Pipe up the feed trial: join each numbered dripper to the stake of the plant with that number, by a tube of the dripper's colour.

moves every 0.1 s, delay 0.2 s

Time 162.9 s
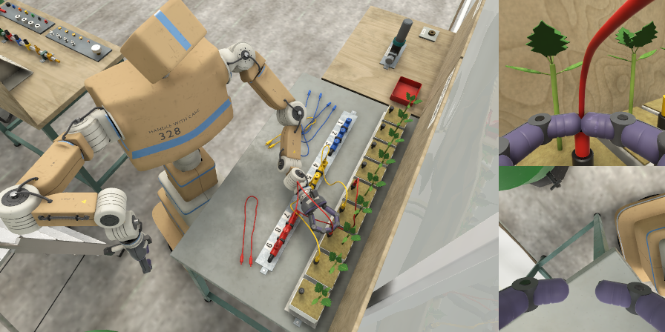C559 R422763324504600494470507595019t500482630i500518630e368683330 L572776350549498413413500451000t500507630i500492632e541752461

hold
hold
hold
R502500501500506500500 Lt500474475
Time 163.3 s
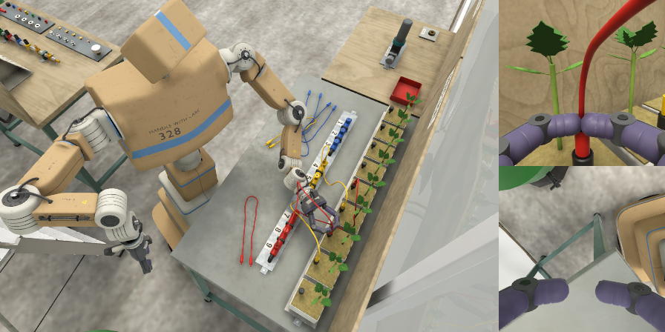C559 R422764324504600495470506595019t500482630i500518630e368683330 L572776350549499413413500451000t500507630i500492632e542752461

R505503501501514499500e507496500 L500500501t500481483i500531471
R510508500502528499500e516488502 Lt500496494i500511490
R514511499503540499500e522488501 L499500503t500508499i500493498
R518513498503550499500e526498498 L496498508501500501500t500510500i500489499
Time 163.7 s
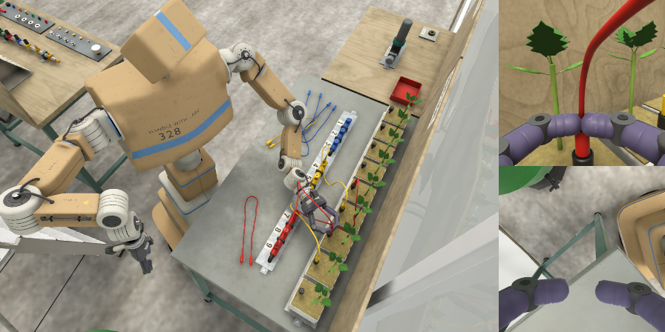C559 R423764324504600495479506597019t500482630i500518630e369683330 L572776350549499413413500451000t500507630i500493632e542752461

R519514498503553499500e523509495 L493495516502501501500t500510501i500488500
R519516499502555499500e525514495 L493484530505503502500t500507501i500492501
R519515499502555499500e525515496 L495473541507506503500i500498500
R519515500502555499500e524515497 L498463548510511504500
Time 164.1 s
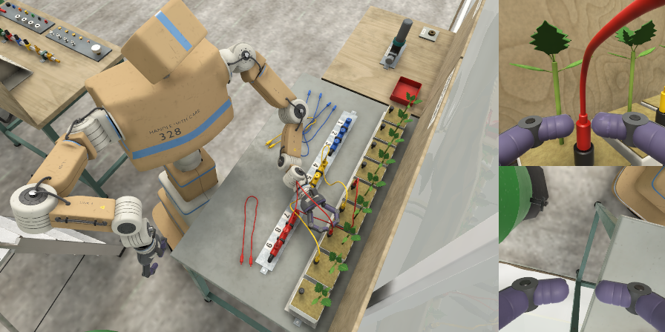C559 R429769323502600497533502594019t500482630i500518630e378681329 L572776352549500413413500451012t500515629i500487630e544751464

R519516499502556499500 L498458552512515504500t500499500i500501500
R518515499501552500500e525511500 L493460552515517501500t500498500
R516513498501547500500e522508501 L487466552519520496500t500497500
R511509498501535500500e516507501 L486477547522524484500
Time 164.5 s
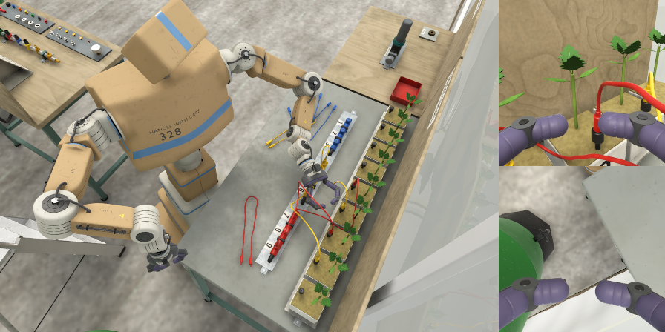C559 R438777322500600499594500535019t500482630i500518630e388687328 L570763371536515408407501463021t500520630i500482630e558735488

R506505499500522499500e510505501 L487488540523527471500t500499500
R502502500500511499500e504504500 L490495532520530463500
R500500500 L492499526517533460500
L494502522515535459500
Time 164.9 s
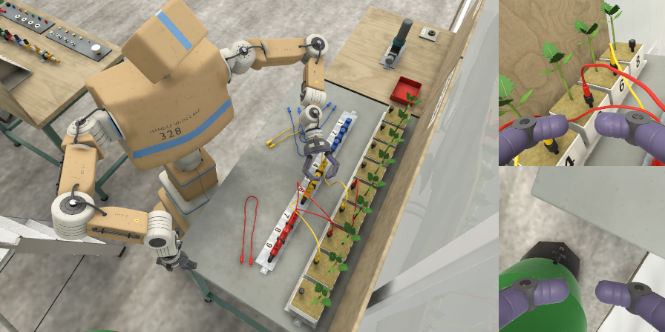C559 R444782322499600500599501484019t500482630i500518630e395690329 L564754390514537408404528497018t500517630i500483630e560714509

L494503520513535458500
L494503519512535459500
L494503518512536459500
L495503517512536461500
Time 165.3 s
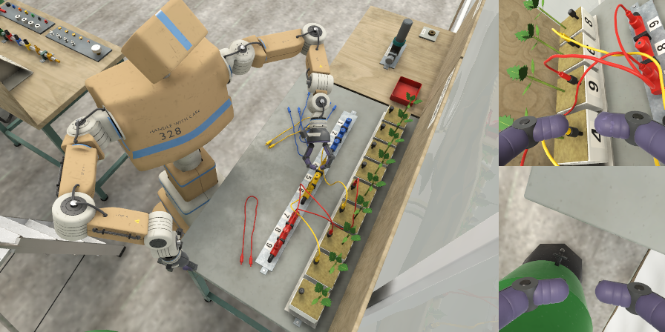C559 R444782321500600500598500480019t500482630i500518630e395691328 L561756400498553415443569544018t500517630i500483630e558708514

L494503517512537462500
L494503516513538464500
L493502515514540465500
L494502515515541467500e509489473
